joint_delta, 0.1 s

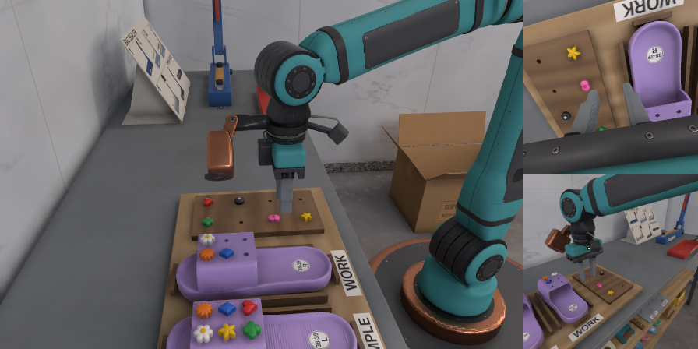R joints -8 -7 112 0 75 16, 569 73 116, 0 0 -100, 14 99 0, 34. Camera 742 639 512, -20 -84 -50, -97 23 0

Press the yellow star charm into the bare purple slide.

R533457569498477467500
